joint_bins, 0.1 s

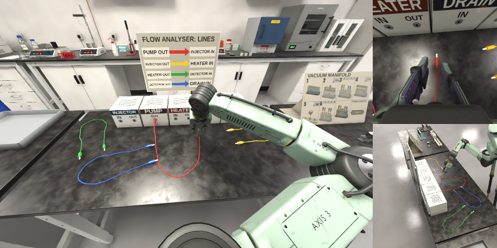R joints 57 102 -72 125 86 -84 59, 702 72 878, 47 8 -88, 21 -98 2, 30. Torso joints 531. Base. Head 14 39. Camera 239 20 1272, 75 18 -63, 24 -97 0

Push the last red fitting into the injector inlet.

128 128 128 128 128 128 128 63 128 128 128 128 128 128
